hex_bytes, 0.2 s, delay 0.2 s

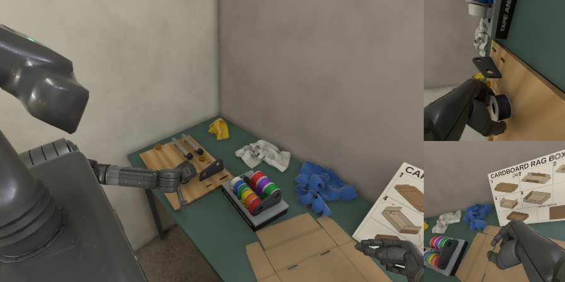R 355 531 274, -52 62 59, 84 26 47, 3, tips 15 33 124, 16 60 125, 6 44 74, -10 40 66, -21 39 60. L -145 694 677, -39 71 59, -83 0 -55, 39, tips 15 -9 125, 15 -83 126, 6 -44 74, -10 -40 66, -21 -39 59. Base. Camera 741, -2 60 80, 100 3 0

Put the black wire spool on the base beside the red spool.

800800800800800800F6A8008008008008008008008008008008008008008008008008008008008008009AC8007CC8017FE833801800800800800800800800800800800800800
